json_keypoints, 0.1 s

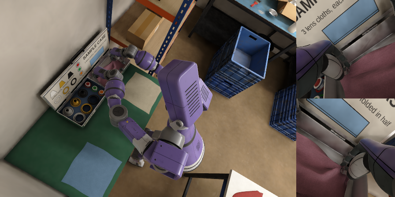R 606 -360 41, 5 -4 -100, 100 -8 5, 0, tips 17 44 122, 22 57 126, 5 57 125, -12 50 122. L 627 -181 41, 20 -1 -98, -98 9 -20, 0, tips 17 -49 120, 22 -62 125, 4 -53 124, -12 -56 122. Base. Camera 286 356 1175, -4 -45 -89, -87 -42 25
{"right": {"points": [600.7, -355.2, 160.9, 596.5, -359.5, 40.6, 616.4, -361.1, 41.7], "thumb": [17.3, 43.8, 122.2], "index": [22.3, 57.1, 125.9], "middle": [5.4, 57.2, 125.3], "ring": [-12.2, 50.0, 121.7]}, "left": {"points": [602.9, -179.4, 158.5, 617.2, -180.2, 38.9, 636.7, -181.9, 42.9], "thumb": [17.4, -49.3, 120.2], "index": [21.7, -62.1, 124.8], "middle": [4.0, -53.3, 123.6], "ring": [-12.0, -55.6, 121.7]}, "base": [0.0, 0.0, 0.000]}

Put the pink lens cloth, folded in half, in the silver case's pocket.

{"right": {"points": [605.4, -355.2, 157.0, 599.7, -359.6, 36.8, 619.6, -361.2, 37.6], "thumb": [21.1, 78.5, 100.5], "index": [18.7, 29.7, 111.9], "middle": [5.2, 45.0, 119.0], "ring": [-12.2, 49.9, 121.7]}, "left": {"points": [606.5, -178.2, 155.0, 621.1, -179.9, 35.5, 640.6, -181.6, 39.6], "thumb": [17.3, -58.1, 116.1], "index": [20.2, -53.0, 121.5], "middle": [4.3, -51.5, 122.7], "ring": [-12.1, -55.5, 121.8]}, "base": [-0.1, 0.0, 0.000]}
